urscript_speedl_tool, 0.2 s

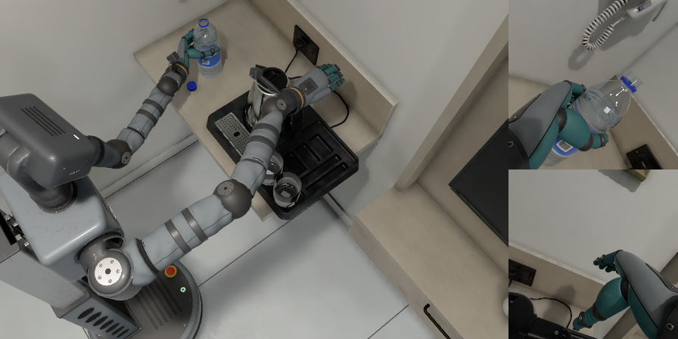R 165 1093 759, 24 85 47, 74 -47 47, 96, tips 15 -13 123, 21 106 124, 4 106 125, -13 107 122, -28 104 102. L -133 1240 1017, 86 17 48, 49 0 -87, 63, tips 16 -11 125, 21 -88 126, 4 -89 125, -12 -91 121, -28 -91 108. Camera 2193, 0 91 42, 100 0 0

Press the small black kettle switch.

speedl(in_tool([-0.004, -0.001, 0.001, 0.00, 0.00, 0.00]), a=5) # right
rq_move(0) # right
set_thumb([0.000, 0.000, 0.000]) # right
set_index([0.000, 0.000, 0.000]) # right
set_middle([0.000, 0.000, 0.000]) # right
set_ring([0.000, 0.000, 0.000]) # right
set_little([0.000, 0.000, 0.000]) # right
speedl(in_tool([0.000, 0.001, 0.002, 0.00, 0.00, 0.00]), a=5) # left
rq_move(128) # left
set_thumb([0.000, 0.000, 0.000]) # left
set_index([0.000, 0.000, 0.000]) # left
set_middle([0.000, 0.000, 0.000]) # left
set_ring([0.000, 0.005, -0.001]) # left
set_little([0.004, -0.006, 0.000]) # left
